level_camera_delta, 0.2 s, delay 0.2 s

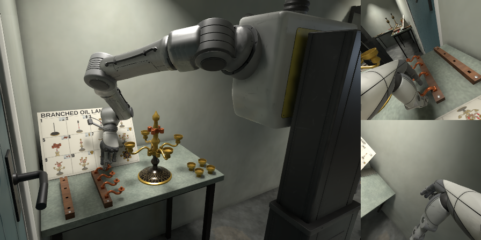R 247 55 1238, 6 100 3, -69 2 72, 104, tips 9 -10 133, 25 112 135, 7 113 135, -11 113 131. L -318 486 891, -21 97 -10, -51 -2 86, 19, tips 14 -26 134, 16 -75 136, 7 -47 80, -11 -44 71. Base. Camera 543, 1 28 96, 100 -5 0

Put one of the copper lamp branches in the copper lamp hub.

R500500500500500500500t500500500i500500500r500500500 L493510496500500500488t502492500i500509500m500500500r500500500 B500500500
